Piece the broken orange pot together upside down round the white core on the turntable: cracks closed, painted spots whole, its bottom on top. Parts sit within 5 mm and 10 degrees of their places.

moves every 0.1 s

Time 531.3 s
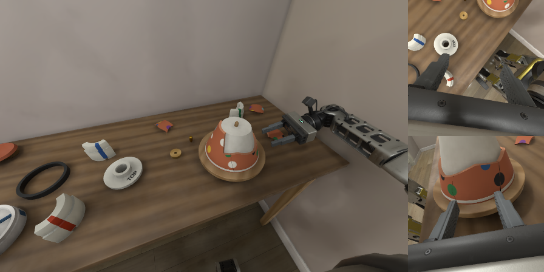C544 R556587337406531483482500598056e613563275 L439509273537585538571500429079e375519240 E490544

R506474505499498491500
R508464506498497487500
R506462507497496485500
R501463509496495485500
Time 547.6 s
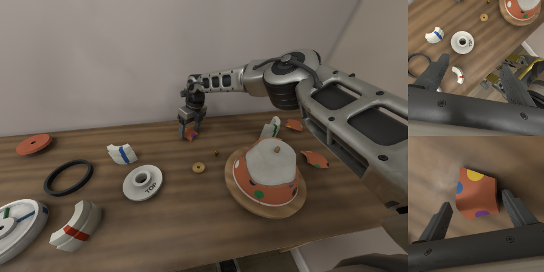C544 R485605361479598494566519572078e542527314 L439509273537585538571500429079e375519239 E490544

R500500500500500500496
hold
R500500500500500500496
hold
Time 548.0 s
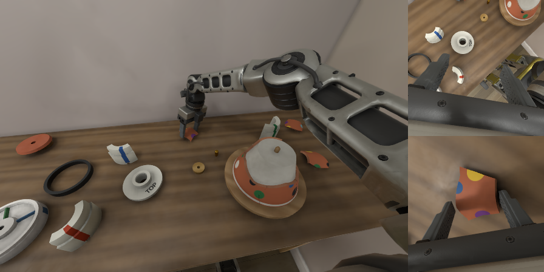C544 R485605361479598494566519572070e542527314 L439509273537585538571500429079e375519239 E490544

R500500500500500500496
hold
R500500500500500500496
hold
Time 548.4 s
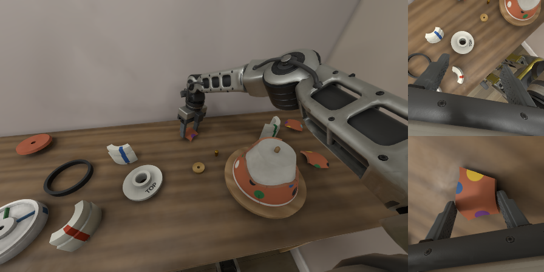C544 R485605361479598494566519572063e542527314 L439509273537585538571500429079e375519239 E490544

R500500500500500500496
hold
R500499500
R500496500
R500491500
R500481500
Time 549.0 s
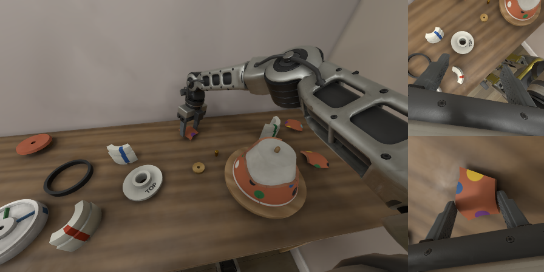C544 R485602361479598494566519572063e542526314 L439509273537585538571500429079e375519239 E490544

R500473500
R500470500
R500472500
R500483500
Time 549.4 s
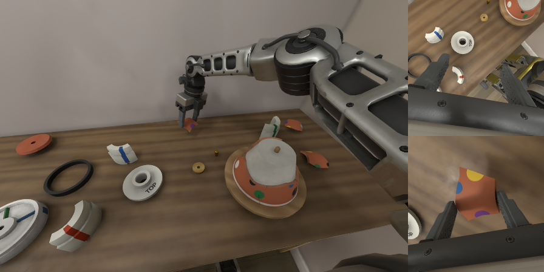C544 R485590361479598494566519572063e544519313 L439509273537585538571500429079e375519239 E490544

hold
R500500500
hold
R499497500500500501500
R498485499500498504500
